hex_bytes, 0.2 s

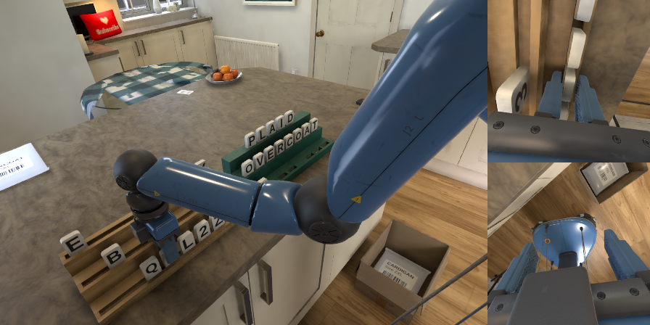R 431 433 701, -3 100 4, 95 1 31, 94. L -208 494 383, 0 100 0, 69 0 -72, 21. Base. Camera 549, -5 57 82, 100 8 0

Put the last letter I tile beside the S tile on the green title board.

8008008008008008000007FB7F8812800800800FFF800800800
